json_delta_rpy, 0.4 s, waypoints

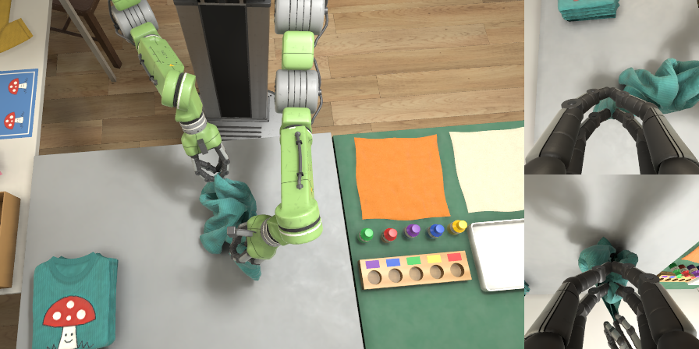R 430 9 163, 46 27 -85, -37 92 9, 0, tips 18 -4 147, 18 5 148, -18 7 148, -18 -9 148. L 628 84 202, 8 -46 -88, -100 -2 -8, 0, tips 18 1 147, 18 -8 148, -18 -7 148, -18 8 148. Base. Camera 772 134 1179, -32 -1 -95, -3 100 0

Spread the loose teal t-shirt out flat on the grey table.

{"right": {"position": {"x": 5.6, "y": -45.2, "z": 47.7}, "rotation": {"roll": -5.0, "pitch": -2.0, "yaw": 7.6}, "thumb": {"thumb_x": 0.0, "thumb_y": 30.7, "thumb_z": -21.8}, "index": {"index_x": 0.0, "index_y": -45.6, "index_z": -36.8}, "middle": {"middle_x": 0.0, "middle_y": -46.6, "middle_z": -36.9}, "ring": {"ring_x": 0.0, "ring_y": 47.3, "ring_z": -36.7}}, "left": {"position": {"x": -18.1, "y": 45.0, "z": 41.9}, "rotation": {"roll": -2.2, "pitch": -3.4, "yaw": 0.6}, "thumb": {"thumb_x": 0.0, "thumb_y": -31.5, "thumb_z": -23.2}, "index": {"index_x": 0.0, "index_y": 45.2, "index_z": -35.9}, "middle": {"middle_x": 0.0, "middle_y": 45.3, "middle_z": -36.2}, "ring": {"ring_x": 0.0, "ring_y": -46.3, "ring_z": -37.0}}}
